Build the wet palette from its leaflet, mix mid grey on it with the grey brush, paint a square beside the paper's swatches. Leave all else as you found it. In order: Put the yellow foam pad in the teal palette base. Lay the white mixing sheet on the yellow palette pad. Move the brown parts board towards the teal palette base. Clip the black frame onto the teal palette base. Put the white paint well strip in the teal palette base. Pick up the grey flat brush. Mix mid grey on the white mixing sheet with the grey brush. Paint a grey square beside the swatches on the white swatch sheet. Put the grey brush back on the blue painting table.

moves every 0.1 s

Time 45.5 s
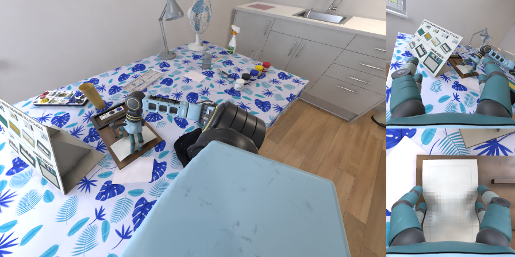C553 R426634330466588466429500571099t519442632i519557632m481558632r481442632e520596340 L396584226478507597592468523112t519566631i519434631m481434631r481566631e447544117 E433552

Ri500499500m500498500
Rt500501500i500499500
Rr500501500
Ri500499500
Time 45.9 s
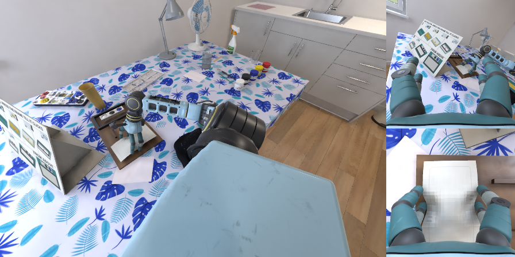C553 R426634330466588466429500571097t519442632i519556632m481557632r481443632e520596340 L396584226478507597592468523112t519566631i519434631m481434631r481566631e447544117 E433552

R501499500m500498500r500502500
R501494500
R502488500m500499500r500501500
R501478500
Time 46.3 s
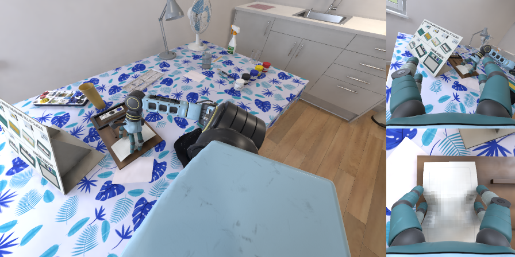C553 R426633330466588466430500571096t519443632i519555632m481556632r481444632e520596340 L396584226478507597592468523112t519566631i519434631m481434631r481566631e447544117 E433552

R501473499i500501500m500501500r500499500
R501477499
hold
Rm500501500
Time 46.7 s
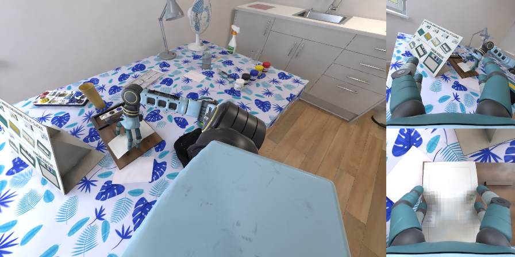C553 R426626330466588466430500571097t519443632i519556632m481557632r481443632e519594342 L396584226478507597592468523112t519566631i519434631m481434631r481566631e447544117 E433552

Rt500499500
hold
Rt500501500i500499500m500498500r500501500
R503497501i500498500m500497500r500502500
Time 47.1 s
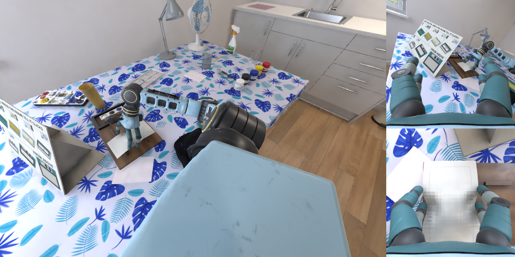C553 R426626330466588466429500571098t519442632i519556632m481558632r481443632e519594342 L396584226478507597592468523112t519566631i519434631m481434631r481566631e447544117 E433552

R506492503500501500500t500499499i500503499m500501499r500498499
R515489508500505500500
R520490511500508500500
R517494509t500499500
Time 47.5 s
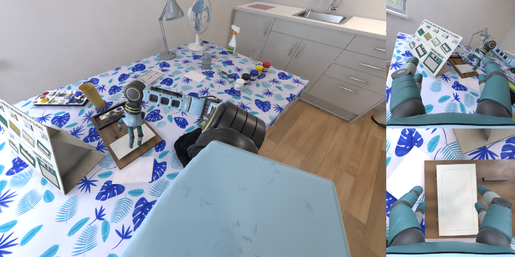C553 R429623332464588468433500574100t519441631i519558631m481558631r481442631e523593343 L396584226478507597592468523112t519566631i519434631m481434631r481566631e447544117 E433552

Rm500501500
hold
hold
hold
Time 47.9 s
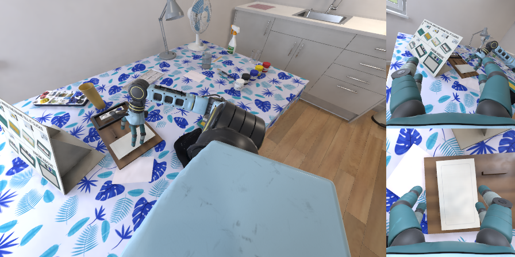C553 R431623334463588469435500576102t519441631i519558631m481559631r481441631e526592343 L396584226478507597592468523112t519566631i519434631m481434631r481566631e447544117 E433552

R494505501500498500500t500493500i500508500m500507500r500493500
R488512502500496500500
R483519502500495500500
R482522502500495500500
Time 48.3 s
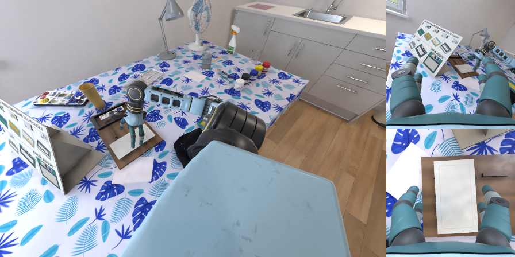C553 R428626334465588467432500574112t519434631i519566631m481566631r481435631e522593343 L396584226478507597592468523112t519566631i519434631m481434631r481566631e447544117 E433552

R486522500
R491519499
R495517498
R497513498
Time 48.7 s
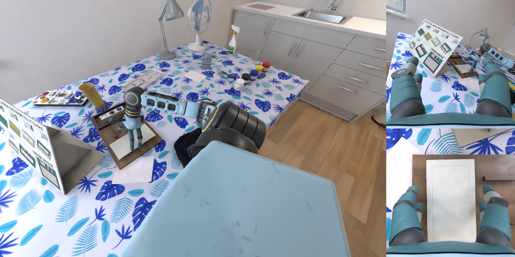C553 R424633334466588466430500572112t519434631i519566631m481566631r481434631e518595341 L396584226478507597592468523112t519566631i519434631m481434631r481566631e447544117 E433552

R499509498
hold
hold
hold
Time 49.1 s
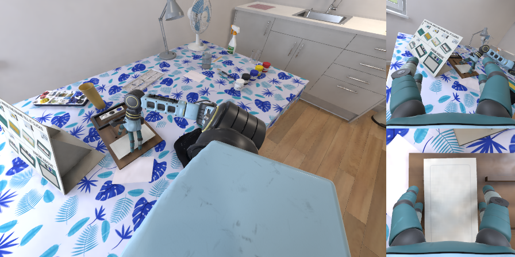C553 R424635334465588466430500572112t519434631i519566631m481566631r481434631e518596340 L396584226478507597592468523112t519566631i519434631m481434631r481566631e447544117 E433552

hold
R500500500
hold
hold
R501500500
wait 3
Rt500505500i500495500m500494500r500506500
hold
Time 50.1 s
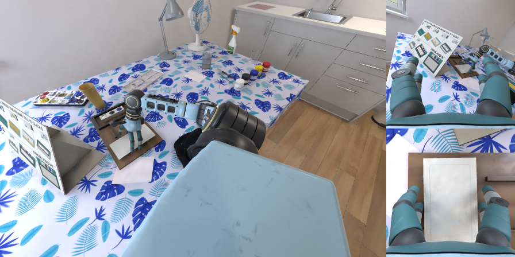C553 R424635334465588466430500572112t519436631i519564631m481564631r481436631e518596340 L396584226478507597592468523112t519566631i519434631m481434631r481566631e447544117 E433552

Rt500505500
Rt500503500i500496500m500497500r500503500
Rt500501501i500498501m500496502r500504502
Rr500504502
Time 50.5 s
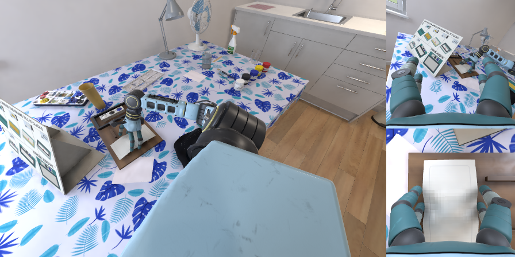C553 R424635334465588466430500572104t519440632i519560632m481561631r481439631e518596340 L396584226478507597592468523112t519566631i519434631m481434631r481566631e447544117 E433552

Rt500502500i500498500m500495501r500506501
Ri500498500r500505501
Ri500498500
hold
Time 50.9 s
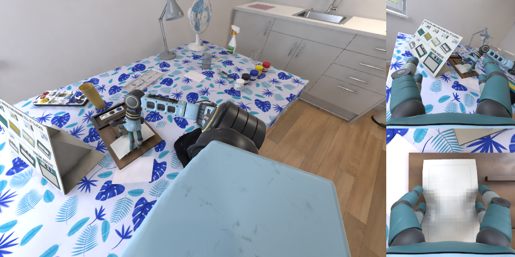C553 R424635334465588466430500572100t519442631i519558632m481558631r481442632e518596340 L396584226478507597592468523112t519566631i519434631m481434631r481566631e447544117 E433552

Rt500501500i500498500m500497500r500504500
hold
Ri500499500
hold
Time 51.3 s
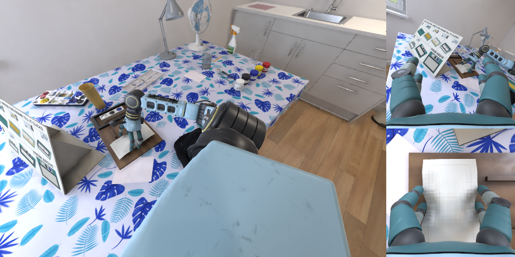C553 R424635334466588466430500572098t519443632i519557632m481557631r481443631e518596340 L396584226478507597592468523112t519566631i519434631m481434631r481566631e447544117 E433552

Rr500502501
R501497500i500501500m500499501
R501492500m500499500r500501500
R501483500i500501499
R501474500
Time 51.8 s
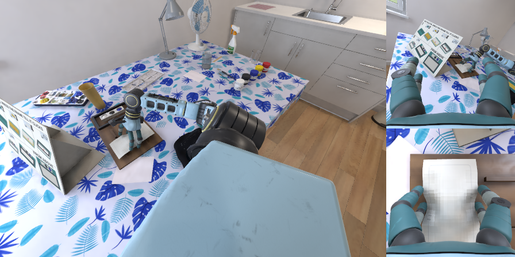C553 R424634334466588466430500572098t519443632i519557632m481557631r481444631e518596340 L396584226478507597592468523112t519566631i519434631m481434631r481566631e447544117 E433552

R501474499
R500482499i500501500
hold
hold
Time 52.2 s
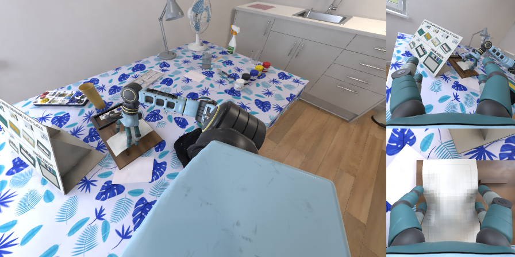C553 R424627334465588467430500572099t519443632i519558631m481557631r481444631e517594342 L396584226478507597592468523112t519566631i519434631m481434631r481566631e447544117 E433552

R501498500
hold
R502498500
R505495502
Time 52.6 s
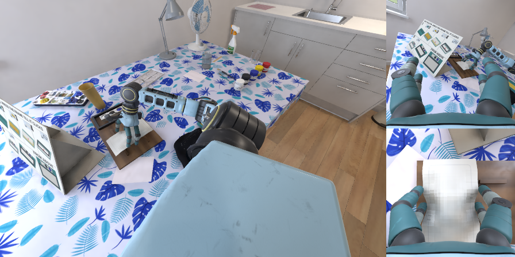C553 R424626334465588466430500572100t519443632i519559631m481557631r481444631e517594342 L396584226478507597592468523112t519566631i519434631m481434631r481566631e447544117 E433552

R510491505500502500500
R521489511500507500500
R533490517500513500500
R545491523499518500500
